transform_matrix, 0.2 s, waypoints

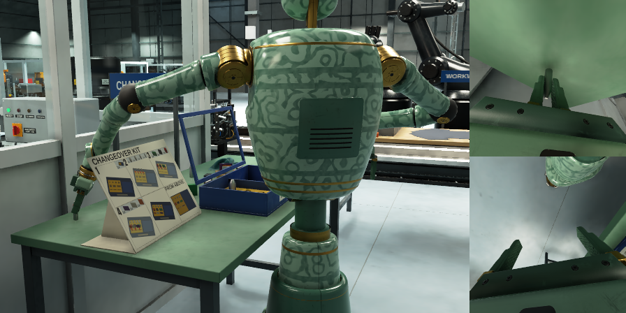R 303 -278 104, 0 0 -100, 0 100 0, 110. L 266 756 39, 0 38 -93, -100 3 1, 15. Base. Camera -1402 441 504, 97 -14 -17, -14 -99 -1
right matrix: -1.000 0.000 -0.001 0.303 0.000 1.000 0.000 -0.278 0.001 0.000 -1.000 0.104; gripper: 0.110
left matrix: -0.034 -0.999 -0.002 0.266 -0.926 0.031 0.377 0.756 -0.377 0.015 -0.926 0.039; gripper: 0.015
base: 0.000 0.000 0.000

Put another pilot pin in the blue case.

right matrix: -1.000 0.000 0.000 0.303 0.000 1.000 0.000 -0.278 0.000 0.000 -1.000 0.104
left matrix: -0.034 -0.999 -0.002 0.265 -0.926 0.031 0.377 0.756 -0.377 0.014 -0.926 0.039; gripper: 0.000
base: 0.000 0.000 -0.001
